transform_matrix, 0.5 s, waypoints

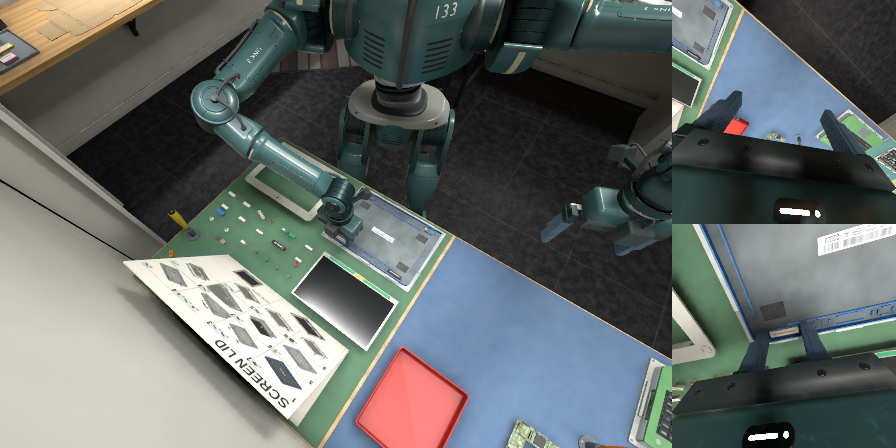R 393 -86 23, 0 0 -100, 40 92 0, 44. L 438 368 292, 0 0 -100, 0 100 0, 110. Base. Camera 755 20 802, -45 -15 -88, -23 97 -4
right matrix: -0.916 0.401 0.001 0.393 0.401 0.916 -0.003 -0.086 -0.002 -0.002 -1.000 0.023; gripper: 0.044
left matrix: -1.000 -0.001 0.000 0.438 -0.001 1.000 0.000 0.368 0.000 0.000 -1.000 0.292; gripper: 0.110
base: 0.000 0.000 0.000

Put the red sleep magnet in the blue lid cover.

right matrix: -0.878 0.479 -0.008 0.417 0.479 0.878 -0.004 -0.111 0.005 -0.008 -1.000 0.050; gripper: 0.023
left matrix: -1.000 -0.001 0.000 0.438 -0.001 1.000 0.000 0.368 0.000 0.000 -1.000 0.298
